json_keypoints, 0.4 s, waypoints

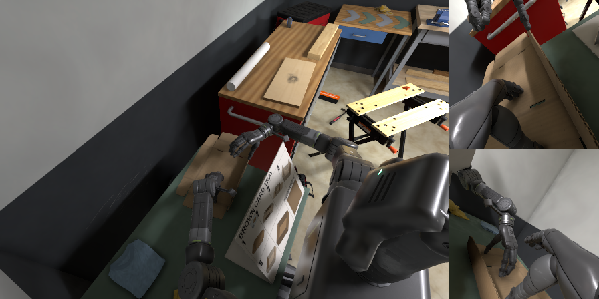R 391 -390 921, 27 63 -73, 40 62 68, 96, tips 15 -13 123, 21 106 124, 4 106 125, -13 107 122, -28 104 102. L 441 -240 815, 1 -3 -100, -24 97 -3, 96, tips 16 12 122, 21 -105 124, 4 -106 125, -12 -106 122, -28 -105 102. Base. Camera 167 184 1689, 31 -57 -76, -89 -46 -2
{"right": {"points": [358.4, -465.1, 1009.2, 367.9, -425.8, 882.2, 414.6, -354.3, 960.8], "thumb": [14.8, -12.8, 122.7], "index": [21.1, 105.7, 124.2], "middle": [4.0, 106.3, 125.3], "ring": [-12.5, 106.7, 121.6], "little": [-28.2, 104.4, 102.2]}, "left": {"points": [439.6, -236.0, 934.9, 427.2, -183.3, 813.2, 454.9, -295.9, 816.8], "thumb": [16.3, 11.8, 122.3], "index": [21.0, -105.5, 123.9], "middle": [4.2, -106.1, 125.2], "ring": [-12.5, -106.5, 121.8], "little": [-28.3, -104.5, 102.1]}, "base": [0.0, 0.0, 0.000]}

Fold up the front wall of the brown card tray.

{"right": {"points": [384.7, -462.5, 1017.2, 383.2, -445.3, 885.0, 419.3, -354.4, 947.3], "thumb": [14.3, -11.9, 122.8], "index": [21.1, 105.6, 124.3], "ring": [-12.6, 106.7, 121.6]}, "left": {"points": [438.2, -233.0, 920.7, 426.2, -182.5, 799.8, 451.1, -287.3, 801.6], "thumb": [17.4, 7.7, 123.2], "index": [21.1, -105.5, 123.8], "middle": [4.0, -101.3, 128.1], "ring": [-12.4, -106.3, 121.8], "little": [-27.8, -105.0, 101.7]}, "base": [-0.8, 0.3, 0.000]}
